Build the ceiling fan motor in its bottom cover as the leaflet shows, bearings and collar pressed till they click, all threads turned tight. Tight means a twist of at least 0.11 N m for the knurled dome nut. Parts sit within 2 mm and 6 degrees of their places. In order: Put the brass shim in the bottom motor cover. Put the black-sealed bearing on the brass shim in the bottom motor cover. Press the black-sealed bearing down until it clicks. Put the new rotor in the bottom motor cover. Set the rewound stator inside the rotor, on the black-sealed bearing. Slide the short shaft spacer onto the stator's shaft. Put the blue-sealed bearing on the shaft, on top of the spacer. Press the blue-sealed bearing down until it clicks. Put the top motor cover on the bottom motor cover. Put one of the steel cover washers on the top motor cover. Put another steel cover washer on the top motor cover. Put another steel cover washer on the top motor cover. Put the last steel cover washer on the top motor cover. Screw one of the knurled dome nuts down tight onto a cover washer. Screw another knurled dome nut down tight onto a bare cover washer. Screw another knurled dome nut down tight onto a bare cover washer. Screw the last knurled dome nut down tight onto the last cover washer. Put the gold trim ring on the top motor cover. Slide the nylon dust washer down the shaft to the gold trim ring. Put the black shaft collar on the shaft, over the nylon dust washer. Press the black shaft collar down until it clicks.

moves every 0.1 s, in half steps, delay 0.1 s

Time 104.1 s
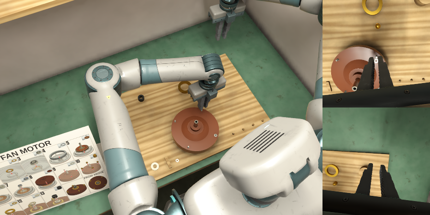C563 R555743457500600500594500533018e625659411 L533758383500600500589500546011e452680361

L502530497
L502538497
L501534498
L500528497
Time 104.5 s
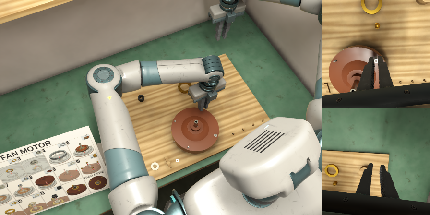C563 R555743457500600500594500533018e625659411 L533761383500600500589500546011e452682361

L498524499
L500524497
L500522497
L500518497
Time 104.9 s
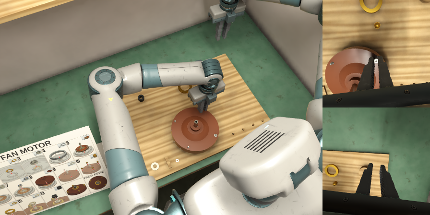C563 R555742457500600500594500533018e625659411 L533765383500600500589500546011e453685361

L500514497
L500504497500500500497
L500502497
hold
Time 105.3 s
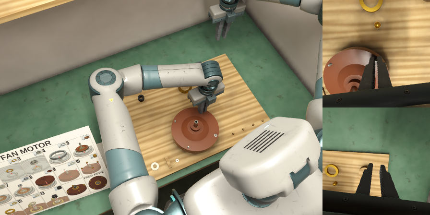C563 R555743457500600500594500533018e625659411 L533767383500600500589500546007e453686361

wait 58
L501500496
L503500492
L504500488
L505500486
hold
hold
